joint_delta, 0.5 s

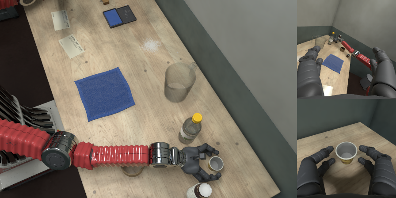R joints 78 40 -21 29 -148 37 -88, 808 -709 31, 78 -39 -48, -45 -90 0, 63, tips 18 -40 147, 18 39 146, -18 40 146, -18 -40 146. L joints 77 22 -9 100 -78 82 -79, 528 77 375, 11 -99 -11, -89 -14 43, 126, tips 18 74 147, 18 -74 147, -18 -74 147, -18 74 147. Torso joints 287. Camera 488 -751 924, 22 39 -90, 90 -43 4

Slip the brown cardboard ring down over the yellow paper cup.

R500500500501500500501471t500516500i500485500m500484500r500516500
